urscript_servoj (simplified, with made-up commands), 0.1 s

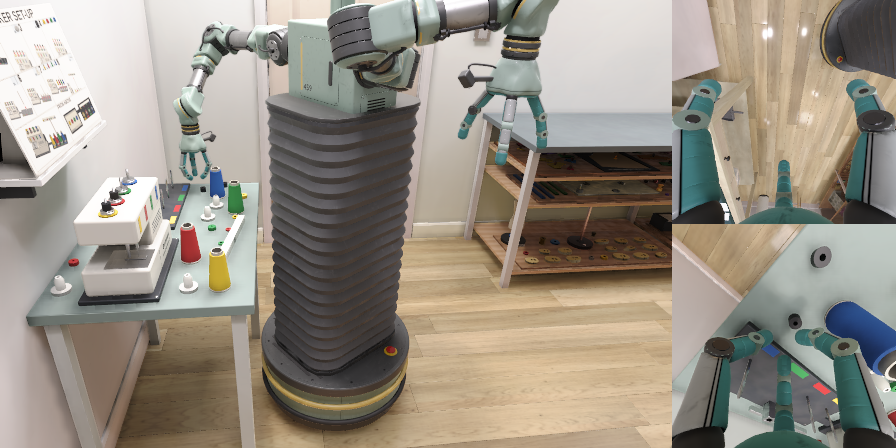R joints -9 91 -37 114 84 -54 -26, 248 -489 62, 1 4 -100, 32 95 4, 30, tips 0 -23 147, 20 12 147, -20 12 146. L joints 106 24 65 110 25 127 85, 164 586 440, 0 0 -100, 0 -100 0, 142, tips 0 82 147, 71 -41 147, -71 -41 147. Torso joints 407. Base. Camera 956 997 698, -61 -65 -46, -74 67 3
right: servoj([-0.1630, 1.5830, -0.6520, 1.9934, 1.4602, -0.9436, -0.4503])
right: rq_move(200)
right: set_thumb([0.000, -0.023, 0.147])
right: set_index([0.020, 0.012, 0.147])
right: set_middle([-0.020, 0.012, 0.146])
left: servoj([1.8439, 0.4174, 1.1360, 1.9250, 0.4293, 2.2201, 1.4898])
left: rq_move(0)
left: set_thumb([0.000, 0.082, 0.147])
left: set_index([0.071, -0.041, 0.147])
left: set_middle([-0.071, -0.041, 0.147])
set_torso([0.407])
set_base([0.000, 0.000, 0.0000])

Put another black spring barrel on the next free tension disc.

right: servoj([-0.1749, 1.5270, -0.6660, 2.0331, 1.3334, -1.0085, -0.5254])
right: set_thumb([0.000, -0.023, 0.146])
right: set_index([0.020, 0.011, 0.147])
set_base([0.000, 0.000, -0.0001])
